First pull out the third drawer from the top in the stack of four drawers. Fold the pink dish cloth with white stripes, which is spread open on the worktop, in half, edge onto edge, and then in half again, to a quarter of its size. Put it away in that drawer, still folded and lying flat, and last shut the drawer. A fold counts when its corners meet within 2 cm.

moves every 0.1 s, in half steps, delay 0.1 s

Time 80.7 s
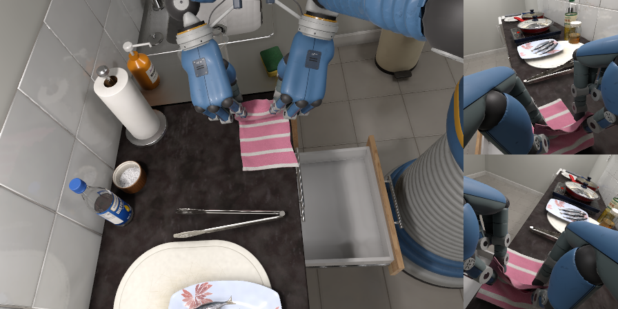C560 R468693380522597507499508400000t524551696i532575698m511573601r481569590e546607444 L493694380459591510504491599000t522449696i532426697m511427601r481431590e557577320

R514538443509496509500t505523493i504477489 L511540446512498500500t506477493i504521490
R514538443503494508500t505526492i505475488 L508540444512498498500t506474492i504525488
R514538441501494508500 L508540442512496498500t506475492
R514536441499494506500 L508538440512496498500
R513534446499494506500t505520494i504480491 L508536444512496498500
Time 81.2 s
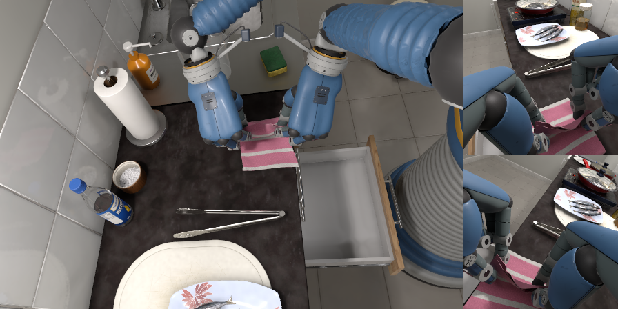C560 R469702368517598515502514401000t524551696i532575698m511573601r481569590e546610435 L495703369457588520504479598000t523448696i533427697m511427601r481431590e555578305

R514528454497494506500t504515496i503484493m500500499 L509532452510498499500
R510516470t504516496i503483493 L508518471506498499500
Rt505520494i504480491m500499500
Rt505523493i504477489 L504498499
Rt504518495i503483493 Lt506477493i504522490
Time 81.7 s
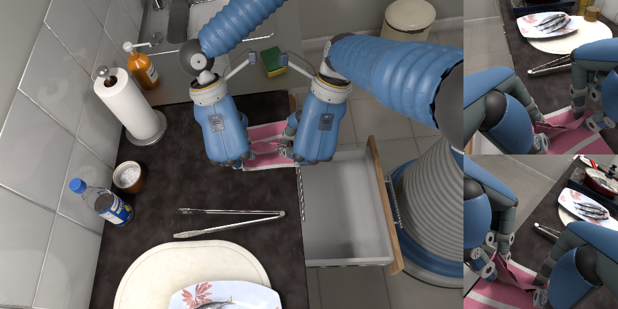C560 R470708360513598514505514401000t524551696i532574698m511572600r481569590e546612431 L496708361457587525502473596000t523448696i533426697m511427601r481431590e554579297

Rt504511498i502489496m500501498r500501498 Lt505483495i502516493m500500499r500499499
Rt503509498i501491496m500501499r500501499 Lt505489497i502510496m500499498r500499498
Lt505491498i501507497m500500499r500500499
Rm500500501r500499501 L502496502t505490498m500500501
L503496504r500501501
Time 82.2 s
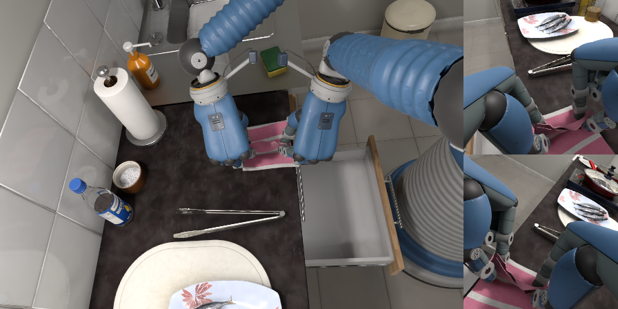C560 R470707360513598514505513401000t524548697i532573697m511573599r481570588e546611432 L496709361458587524502474597000t523450697i532428697m511427599r481430588e554579298

Rm500500501
L502496502m500501501
hold
hold
hold
